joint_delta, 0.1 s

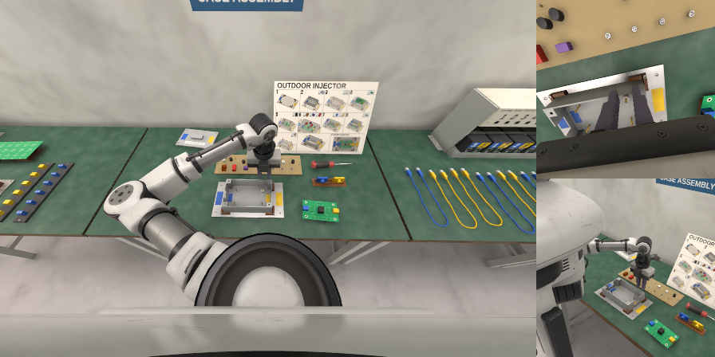R joints -64 79 88 123 -81 -97 -58, 645 14 78, 1 0 -100, -1 -100 0, 21. Torso joints 649. Base. Head 0 55. Camera 242 0 630, 57 0 -82, 0 -100 0

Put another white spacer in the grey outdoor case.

R561498493410511508530500 B500500500 E500500
